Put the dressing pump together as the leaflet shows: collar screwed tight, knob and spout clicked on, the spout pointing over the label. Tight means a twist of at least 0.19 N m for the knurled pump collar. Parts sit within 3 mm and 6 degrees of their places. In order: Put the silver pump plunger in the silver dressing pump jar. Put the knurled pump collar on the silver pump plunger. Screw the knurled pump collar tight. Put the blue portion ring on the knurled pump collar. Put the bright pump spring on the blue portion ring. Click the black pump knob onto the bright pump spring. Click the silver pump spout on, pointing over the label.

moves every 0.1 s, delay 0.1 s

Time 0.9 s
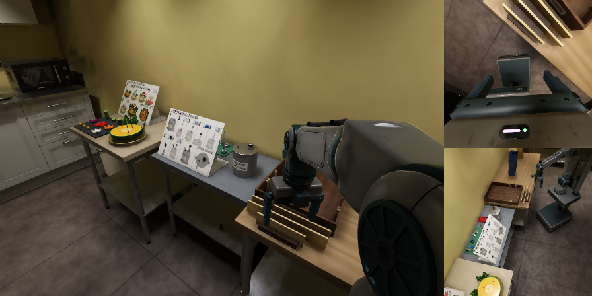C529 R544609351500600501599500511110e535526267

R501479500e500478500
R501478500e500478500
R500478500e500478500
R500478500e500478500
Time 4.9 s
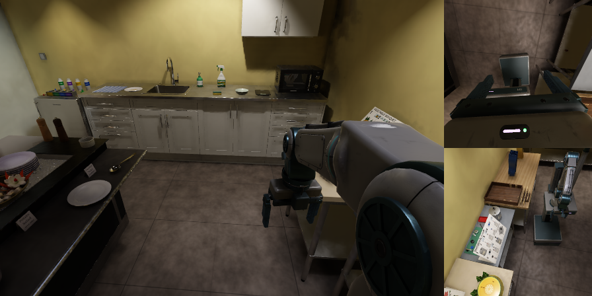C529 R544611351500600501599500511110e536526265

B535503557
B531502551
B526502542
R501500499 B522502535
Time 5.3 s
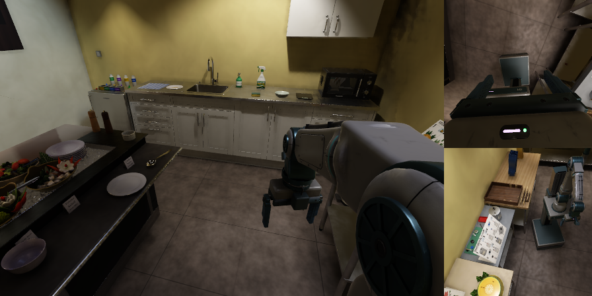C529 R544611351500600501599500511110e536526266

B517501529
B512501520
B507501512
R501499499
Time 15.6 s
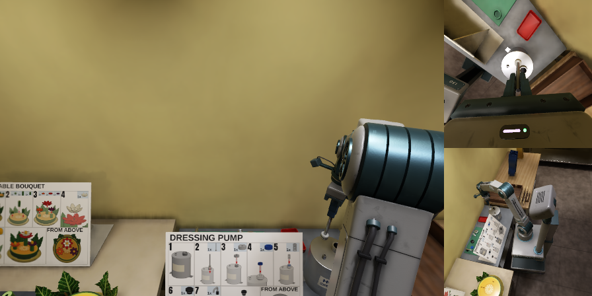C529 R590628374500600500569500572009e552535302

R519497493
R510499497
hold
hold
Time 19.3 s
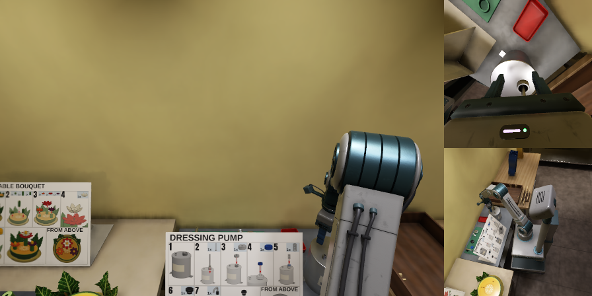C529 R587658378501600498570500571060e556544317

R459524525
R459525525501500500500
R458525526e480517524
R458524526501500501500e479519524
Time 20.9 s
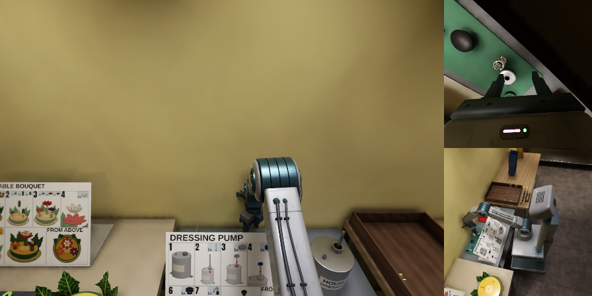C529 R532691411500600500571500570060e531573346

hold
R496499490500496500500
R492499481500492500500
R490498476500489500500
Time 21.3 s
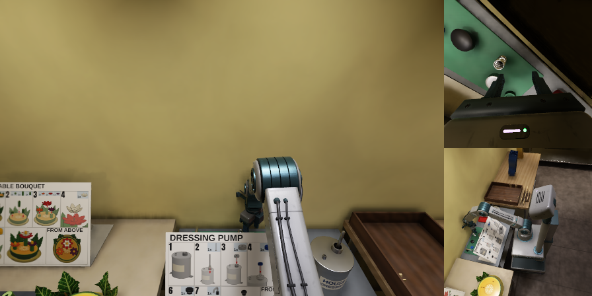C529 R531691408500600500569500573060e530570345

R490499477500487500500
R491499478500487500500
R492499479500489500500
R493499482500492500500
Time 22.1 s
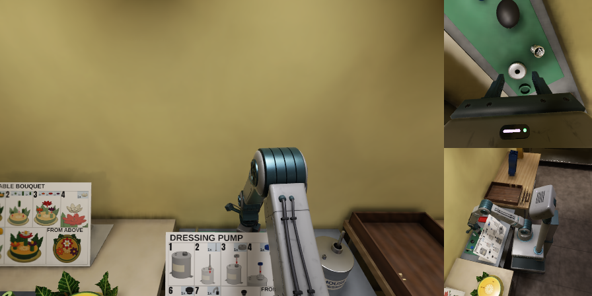C529 R526690395500600501550499587060e530563340

R500500499
R500501499
R500510500499500500500
R500519500
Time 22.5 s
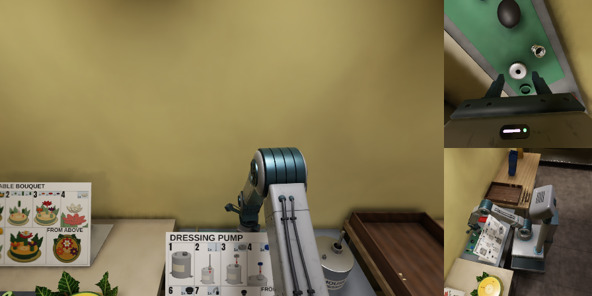C529 R526691395500600500550500587060e529563340

R500521500
R500516500
R500509500
hold
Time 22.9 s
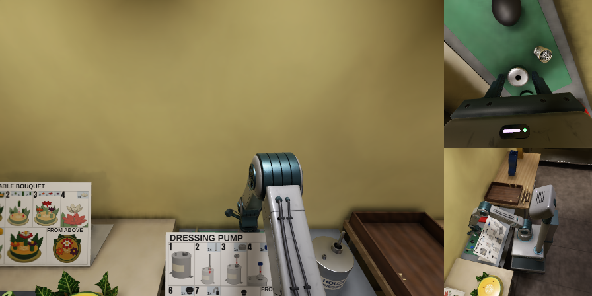C529 R526698394500600499550500587060e529568344

hold
R500500499500500500460
R500500500500500500460
R500500500500500500460
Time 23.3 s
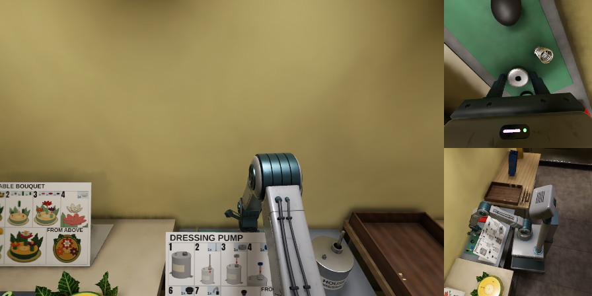C529 R526699394500600500550500587045e529568344

R500500500500500500490
R500500500500500500490
R500500500500500500490
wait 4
R506486500500498500500
R514471500500496500500
R525460499500493500500
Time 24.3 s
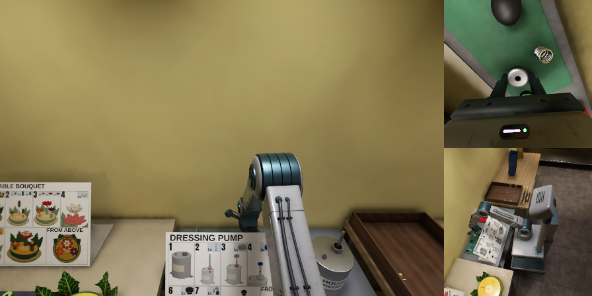C529 R527695394500600500548500588045e532565341

R533458498500490500500
R539458497500485500500
R540459496500481500500
R540460495499478501500
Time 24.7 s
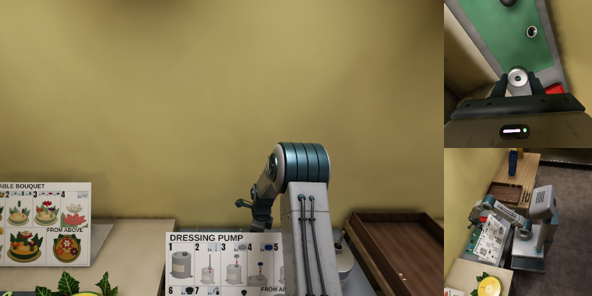C529 R539680394500600500535500594045e539557334

R540461494499475501500
R541462493500471500500
R541463491500468500500e521485475
R541463489500468500500
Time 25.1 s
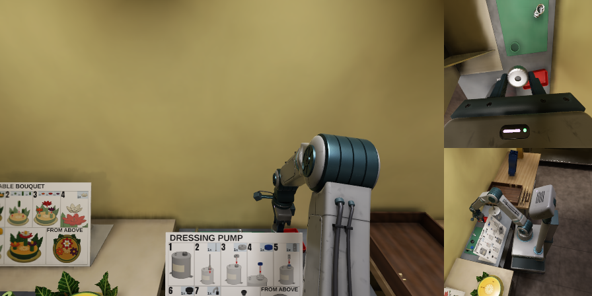C529 R558662391500600500494500600045e553547321

R542464488500469501500
R542466485499470501500
R542468481499473500500
R541470477500477500500
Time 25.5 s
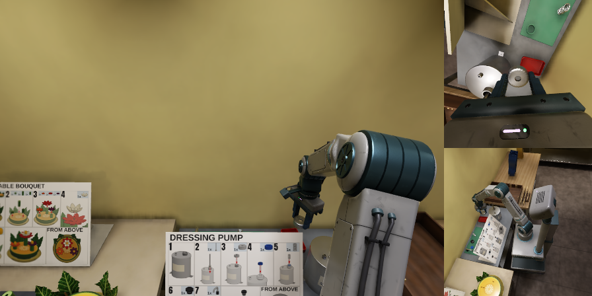C529 R575647385500600499452500588045e561542310

R539472472500480500500
R535479469500485500500
R529485469500489501500
R520491473499492500500
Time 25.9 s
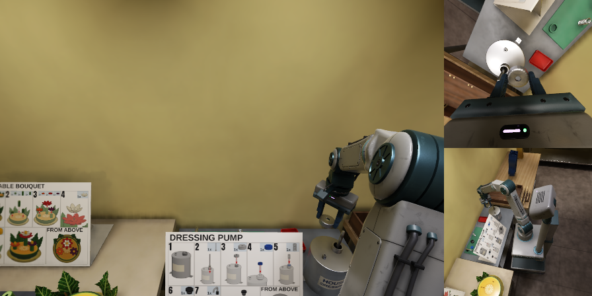C529 R589637375500600500432500574045e563538301

R512496480499495500500
R505499490
R502499497
hold
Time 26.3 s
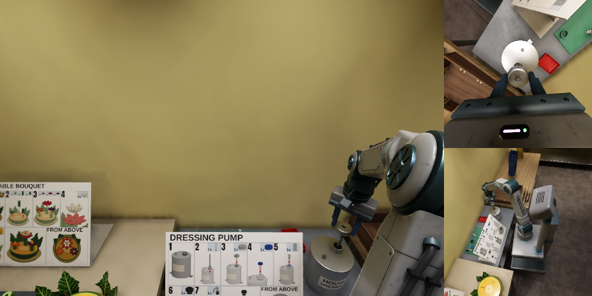C529 R595635366500600499427501568045e563536296

hold
R504504504501500500500
R508507508
R510509509
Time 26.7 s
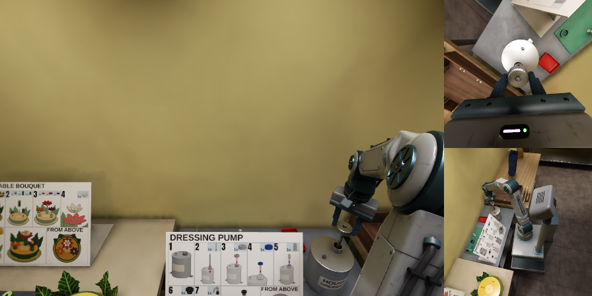C529 R597636367500600500427500568045e564536296

R507509508
R504509504
R502509502
R500508500
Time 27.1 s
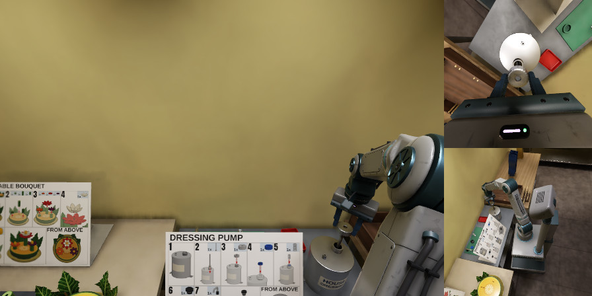C529 R599640370500600500427500568045e568539300

R500509500
R500517500
R500526501
R499532501
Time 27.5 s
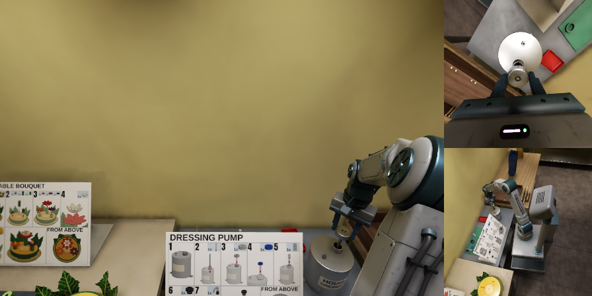C529 R599647370500600500427500568045e570541303

R499533501
R500528500
R500522500
R500511500
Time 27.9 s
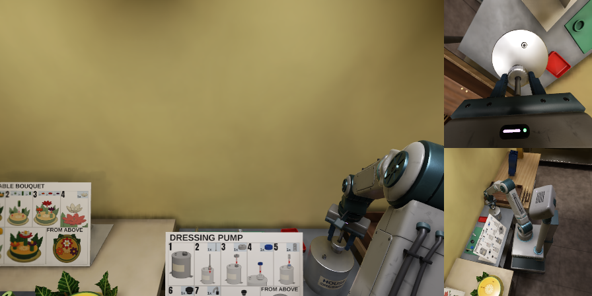C529 R599658370500600500427500568045e573544306

hold
R499504500
hold
R499504500500503501500
R499504500500523500500
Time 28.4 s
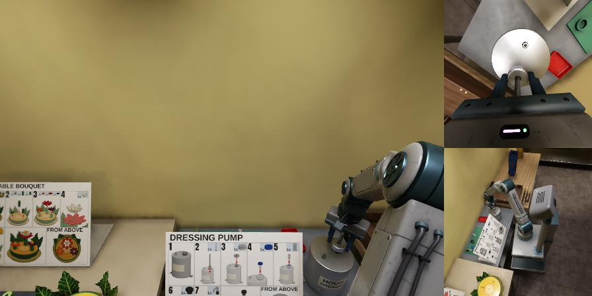C529 R600659370501600500427500568045e573545308

R499503500500544500500
R499503501500556500500
R499502501500559500500
R498502501500559500500
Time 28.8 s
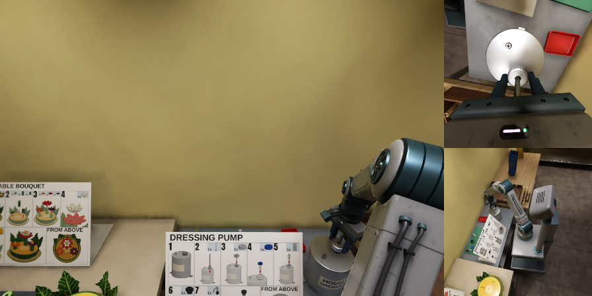C529 R600659370500600500490500600045e568545311

R498502501500559499500
R498502501500559499500
R499502501500558500500
R499502502501558500500
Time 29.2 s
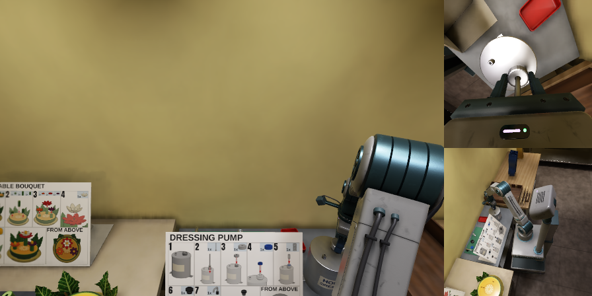C529 R599659370500600500559500581045e564544313

R499502502501559500500e483502512
R499502502501559499500
R499502502500559499500
R499502502500559500500
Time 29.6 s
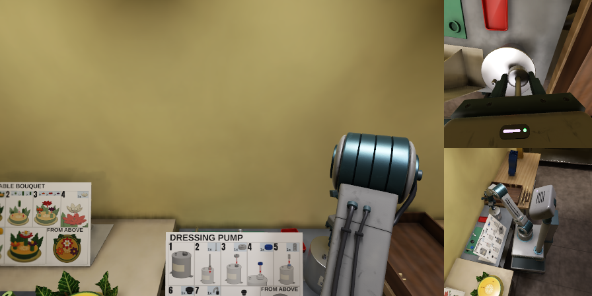C529 R599660370500600500600500500045e556545318

R499502502500559500500
R499502502501559499500
R500502502501559499500
R500501502500559500500
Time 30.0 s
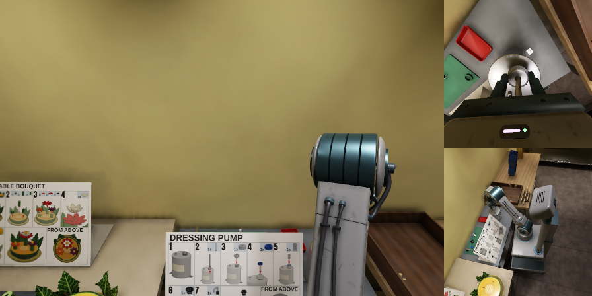C529 R599660370500600501567500426044e549547322

R500501502500558500500
R500501502500558499500
R500501502500559499500
R500501501500559499500
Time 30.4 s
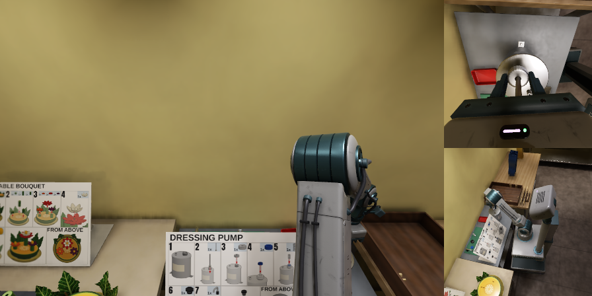C529 R599660370500600500490500400044e543549327

R500501501500559499500e480512515
R500501501500559499500
R500501501500559500500
R500501501501559500500
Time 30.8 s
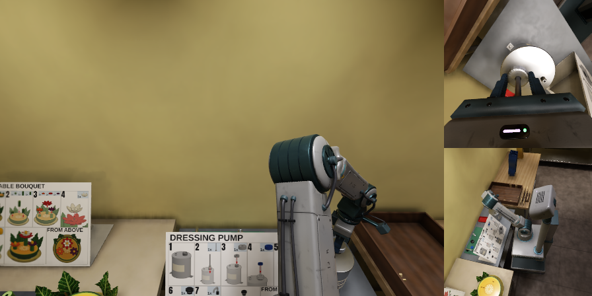C529 R599660370500600500420500441044e536554332

R499501501501559499500
R499501501500559499500
R499501501500558499500
R499500501500558499500
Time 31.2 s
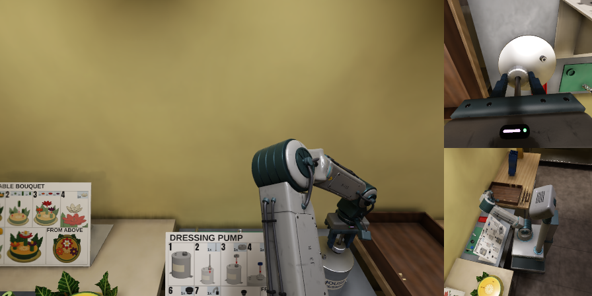C529 R599660370500600500400500510044e531558336

R499500501501557499500e483519513
R499500501501546499500
R499500501500532500514
R499500501500517500500
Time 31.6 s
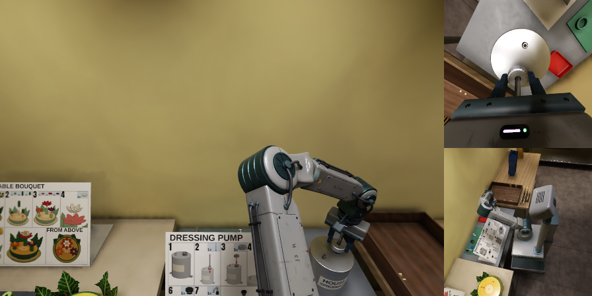C529 R599661370500600501431500573047e525565341

hold
hold
R500500500500496500500
R500500500499476500500
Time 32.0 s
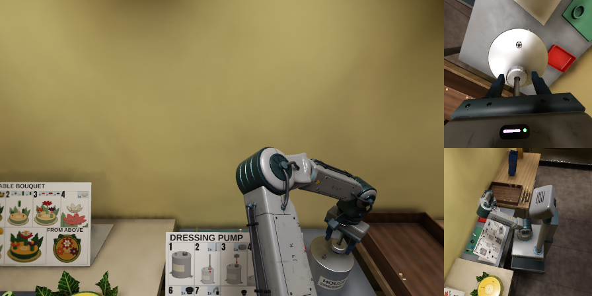C529 R599661370500600501438500579058e523566342

R500500500499455500500
R501500500500444500500
R500500500500443501500e515484489
R500500500500442501500
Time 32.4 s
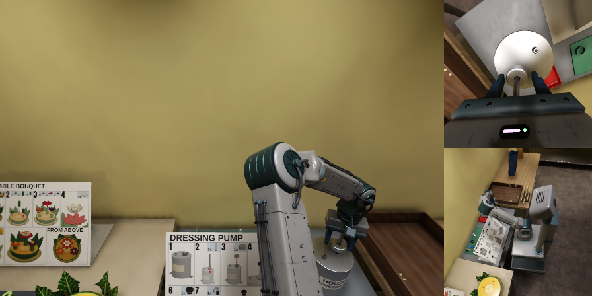C529 R599661370500600500402500518058e529560337

R500500500500442500500
R500500499500442500500
R500500499500442500500
R500500500500442501500
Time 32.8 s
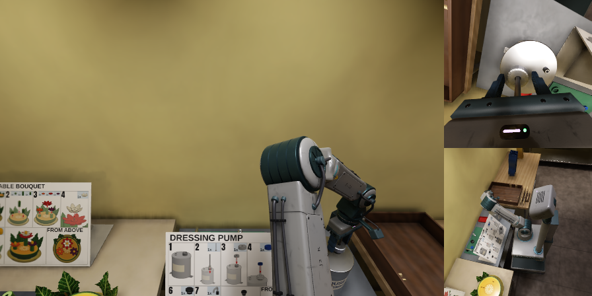C529 R599661370501600500421501438058e536554332

R500500500500442501500
R500500500500442500500e514492490
R500500500500442500500
R500500500499443500500
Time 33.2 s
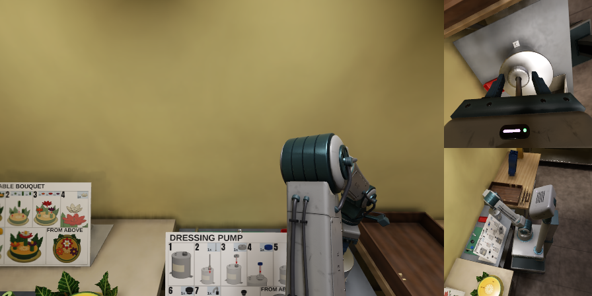C529 R599661370500600501483501402058e541551328

R500499500500443500500
R500500500500442501500
R500500500500442501500
R500500500500442500500
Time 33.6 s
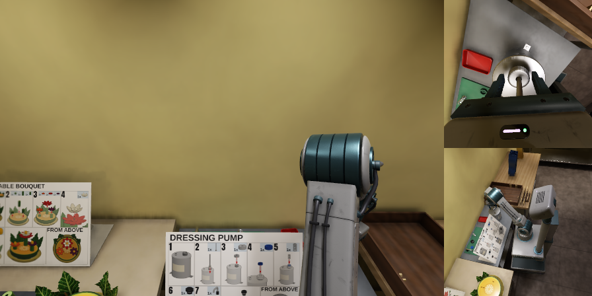C529 R599661370500600500569500428058e550547323

R500500500500442500500
R500500499499442500500
R500500500500442500500
R500500500500442501500
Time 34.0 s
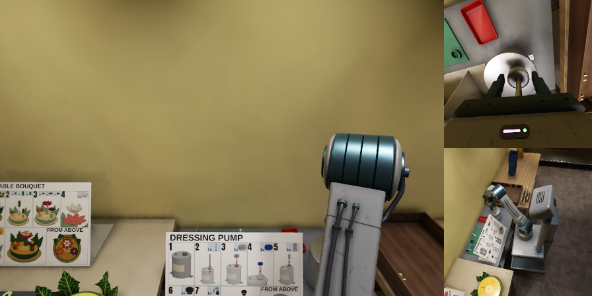C529 R599661370500600500600500503058e556545318

R500500500500443501500
R500500500500443500500
R500500500500442500500
R500500500500442500500
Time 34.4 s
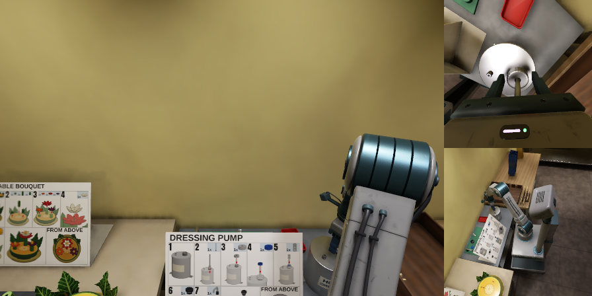C529 R599661370500600500573500568058e561545315

R500500500500442500500e512500493
R500500500500442501500
R499500500500442501500
R500500500500443500500
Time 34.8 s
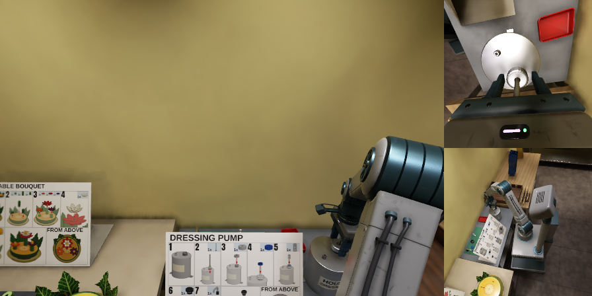C529 R599661370500600500498500600058e567545312

R500500500500445500500
R500500500500455500500
R501500500500468501500
R500500500500484500500
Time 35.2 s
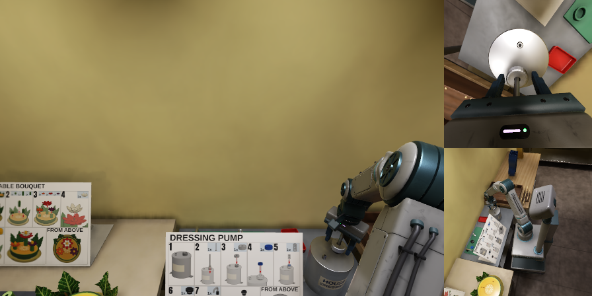C529 R599661370500600500430500571058e574546308

R500500500500495500500
hold
R500500500500500500460
R500500500500500500460
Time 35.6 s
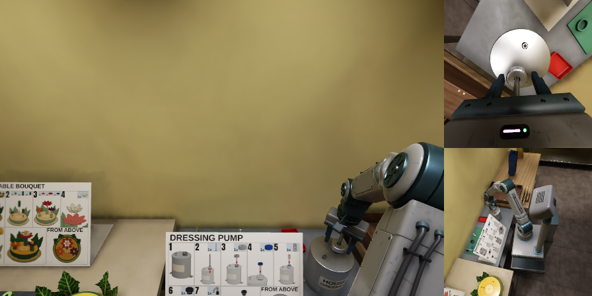C529 R599661370500600500426500568047e574546308

R499500500500500500460
R499500501500500500490
R499500501500500500490
R499500501501500500490
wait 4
R499500500500524500500
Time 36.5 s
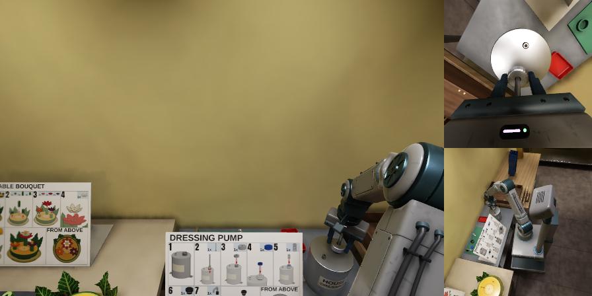C529 R599661370500600500426500568045e574546308

R499500500500547500500
R499500501500557500500
R499500501500558500500
R498500501500559500500
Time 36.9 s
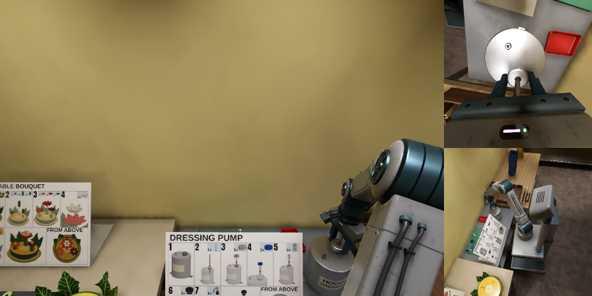C529 R599661370500600500480500598045e570545310

R498500501500559499500
R498500501500558499500
R499500501500558499500e481500511
R499500502500558500500
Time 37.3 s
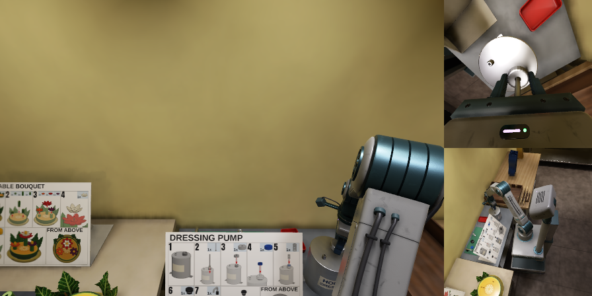C529 R599661370500600500559500581045e564545314

R499500502500559500500
R499500502501559499500
R499500502500559499500
R499500502500558499500
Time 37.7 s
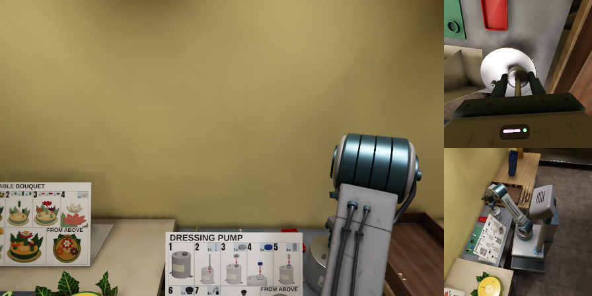C529 R599661370500600500599500510045e557545318

R499499502500558499500
R500499502501558499500
R500499502501559499500
R500499502500559499500
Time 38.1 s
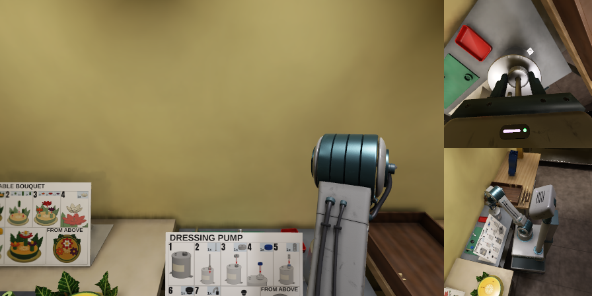C529 R599661370499600500567501426045e550547323

R500499502500559499500
R500499502500558499500e479508513
R500499502500558499500
R500499501499559499500
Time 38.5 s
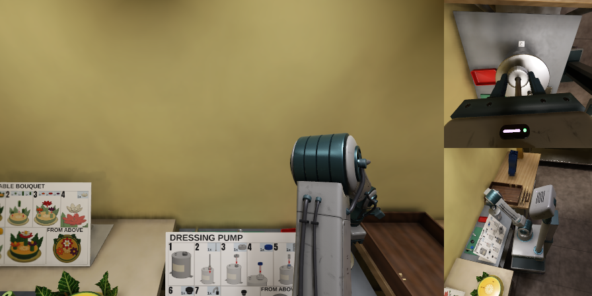C529 R599661370499600501501501400045e545549326

R500499501499559499500
R500499501499558499500
R500499501500558499500
R500499501500558500500
